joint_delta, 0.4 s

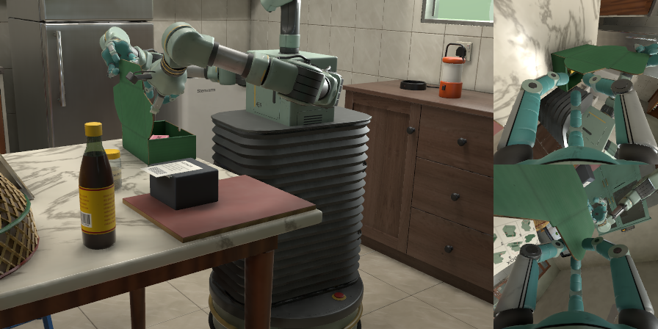R joints 87 50 -65 99 -60 51 96, 549 -85 255, 24 95 -20, -46 29 84, 23, tips 0 -19 147, 17 10 147, -17 10 147. L joints 104 48 -84 71 -73 103 -62, 551 210 199, -2 -77 -64, 52 -56 65, 26, tips 0 21 147, 18 -10 147, -18 -10 147. Torso joints 136. Base. Camera 1073 1586 453, -48 -84 -27, -87 49 2

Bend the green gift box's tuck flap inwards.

R500500500500500500500484t500508500i493495500m508495500 L500500500500500500500501t500500500i500500500m499500500 B500500500
